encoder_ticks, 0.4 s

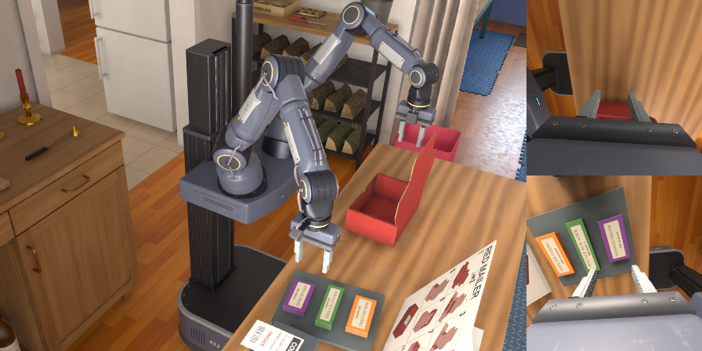R joints -17 32 -62 90 15 60 -133, 437 -434 102, 2 1 -100, -100 2 -2, 63. L joints 5 27 21 88 -30 74 -67, 486 189 162, -1 0 -100, 100 -4 0, 50. Torso joints 492. Base. Camera 783 -1352 990, -39 74 -55, 87 49 3
1853,2416,1342,3077,2223,2730,540,63,2102,2355,2288,3053,1708,2892,1282,50,492,0,0,2048

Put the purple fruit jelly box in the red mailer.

1985,2430,1417,3052,2229,2696,376,63,2102,2356,2287,3052,1708,2892,1281,50,492,0,0,2048
